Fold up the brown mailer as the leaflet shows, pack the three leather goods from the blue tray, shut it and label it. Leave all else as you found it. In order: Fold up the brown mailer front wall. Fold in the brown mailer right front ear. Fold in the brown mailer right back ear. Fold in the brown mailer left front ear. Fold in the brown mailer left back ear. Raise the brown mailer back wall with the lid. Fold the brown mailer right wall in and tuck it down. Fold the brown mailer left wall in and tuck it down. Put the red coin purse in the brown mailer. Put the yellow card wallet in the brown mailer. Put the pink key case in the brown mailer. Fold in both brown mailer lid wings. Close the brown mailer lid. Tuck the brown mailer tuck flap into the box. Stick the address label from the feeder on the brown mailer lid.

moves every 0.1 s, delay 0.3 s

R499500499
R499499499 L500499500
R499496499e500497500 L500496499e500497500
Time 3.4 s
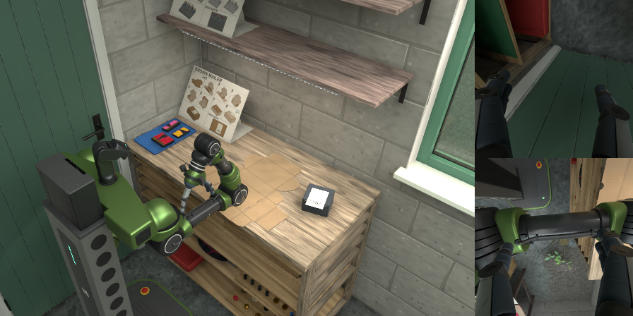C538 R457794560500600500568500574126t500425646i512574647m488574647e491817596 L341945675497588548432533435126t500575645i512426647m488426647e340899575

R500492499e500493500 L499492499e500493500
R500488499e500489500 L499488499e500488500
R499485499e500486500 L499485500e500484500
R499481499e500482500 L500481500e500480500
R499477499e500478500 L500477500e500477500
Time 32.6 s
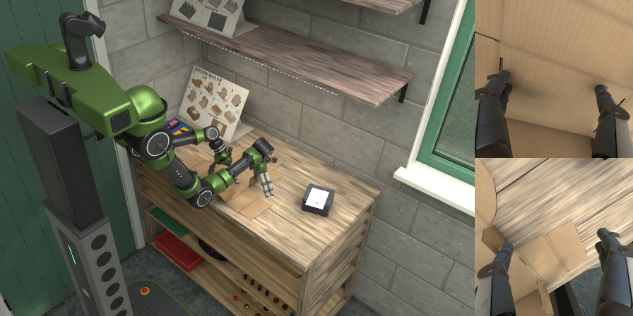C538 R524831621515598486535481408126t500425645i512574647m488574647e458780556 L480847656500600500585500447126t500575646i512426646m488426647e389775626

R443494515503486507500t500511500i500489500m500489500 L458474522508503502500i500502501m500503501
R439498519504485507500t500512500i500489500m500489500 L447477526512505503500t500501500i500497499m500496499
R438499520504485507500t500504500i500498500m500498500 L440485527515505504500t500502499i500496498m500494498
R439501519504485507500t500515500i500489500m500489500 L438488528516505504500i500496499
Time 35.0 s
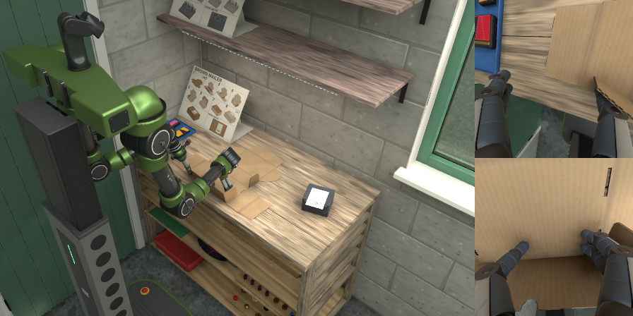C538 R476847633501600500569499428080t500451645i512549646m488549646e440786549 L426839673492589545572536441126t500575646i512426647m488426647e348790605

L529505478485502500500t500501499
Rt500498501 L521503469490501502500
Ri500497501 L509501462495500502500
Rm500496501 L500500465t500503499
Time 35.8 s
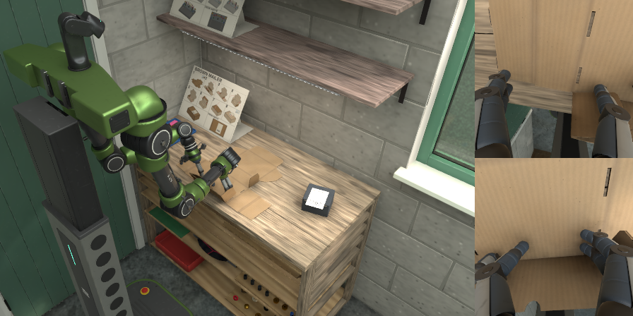C538 R476847633501600500569500428080t500451646i512548646m488548646e440786549 L442843661493598518569518430126t500575646i512426647m488426647e364787615

L486500548500495500500t500499500
Rm500497502 L492497550501489500500
L502496554501483501500t500499501
L510495557502479501500
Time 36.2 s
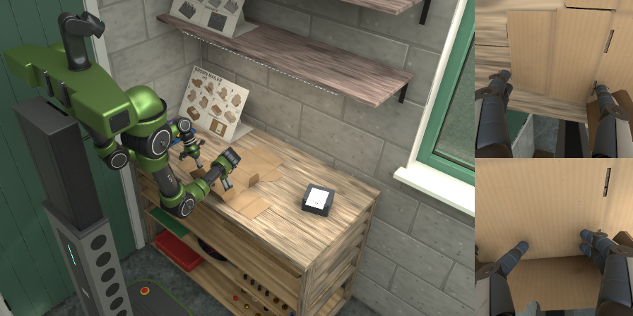C538 R476847633501600500569500428080t500451646i512548646m488548646e440786549 L440843673493598517570517431126t500577645i512426647m488426647e366786619

L514495556502479500500
Rm500496501 L514496550502481500500t500499500
L510496537501486500500
Rt500498500 L507497524501490500500
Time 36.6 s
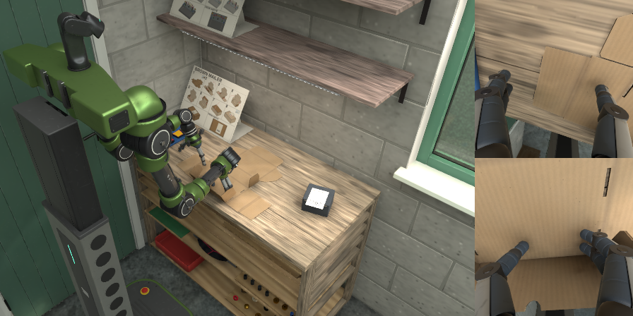C538 R476847633501600500569499428080t500451646i512548647m488548647e440786549 L440841691489598516582519446126t500576646i512426647m488426647e371782629

L503499512
hold
hold
hold
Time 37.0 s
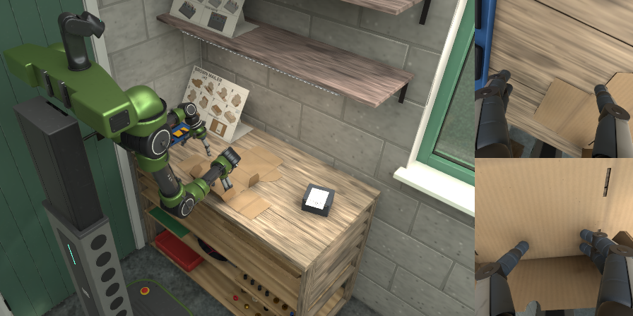C538 R476847633501600500569499428080t500451646i512548647m488548647e440786549 L444840704486598515590519461126t500575646i512426647m488426647e378776638

L501504499
L502509499
L503512499
L504512499
Rm500496500 L505508497
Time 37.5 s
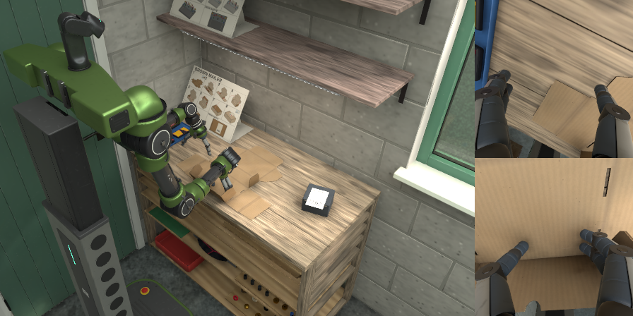C538 R476847633501600499569499428080t500451646i512548647m488548647e440786549 L444841704486598516590519462126t500575645i512426647m488426647e378776639

Ri500496500 L505504495
L506501494
L506499494
L505496494
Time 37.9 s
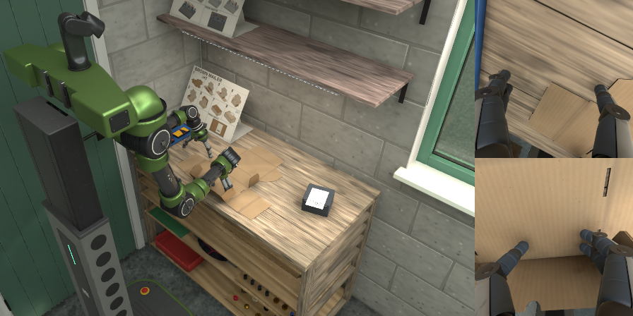C538 R476847633501600500569499428080t500451645i512548647m488548647e440786549 L445844704486598516590519461126t500575646i512426647m488426647e379775639

Rm500496501 L505491494t500504499
L505486494t500506498
L506482493t500508497
L508481491t500510496
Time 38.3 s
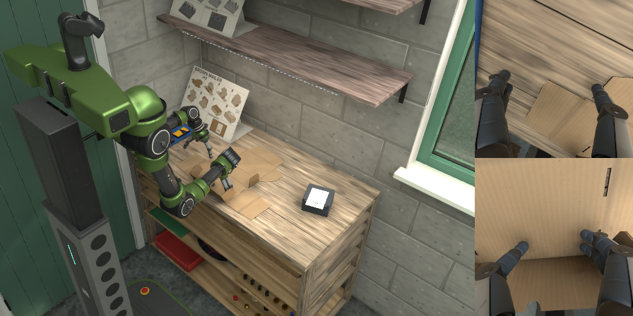C538 R476847633501600500569499428080t500451645i512548646m488548646e440786549 L447844702486598516591519462126t500570647i512426647m488426647e380775638

Rm500495501 L510481488t500512495
L513482485t500514494
L513484485t500516493
L504488494t500518492
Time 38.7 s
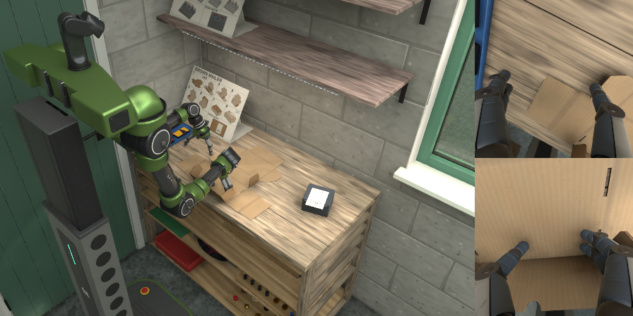C538 R476847633501600500569499428080t500451645i512549646m488549646e440786549 L448837701486598516591520463124t500567649i512426647m488426647e380776637

L494494505t500520491
Ri500495501 L486508514t500519491
Ri500495501m500494502 L484520517t500513493
L486530514t500496502
